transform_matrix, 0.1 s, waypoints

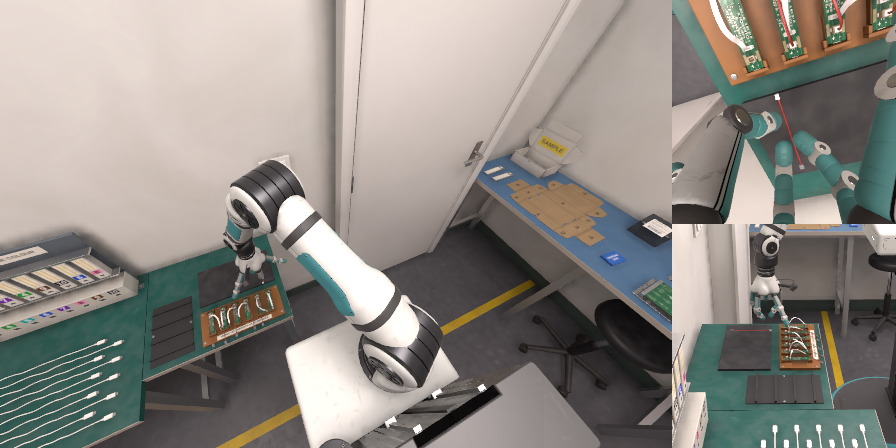R 547 267 875, 2 1 -100, 94 33 2, 19, tips 0 -18 147, 113 -36 129, 10 14 146, -10 14 147, -109 -36 133. Base. Camera 13 158 1731, 58 -26 -77, -40 -92 0
matrix: -0.330 0.944 0.024 0.547 0.944 0.330 0.007 0.267 -0.002 0.025 -1.000 0.875; gripper: 0.019; thumb: 0.000 -0.018 0.147; index: 0.113 -0.036 0.129; middle: 0.010 0.014 0.146; ring: -0.010 0.014 0.147; little: -0.109 -0.036 0.133
base: 0.000 0.000 0.000

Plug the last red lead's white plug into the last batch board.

matrix: -0.019 0.999 0.030 0.557 1.000 0.019 -0.003 0.263 -0.003 0.030 -1.000 0.843; thumb: 0.000 -0.017 0.146; ring: -0.010 0.013 0.145; little: -0.112 -0.037 0.129
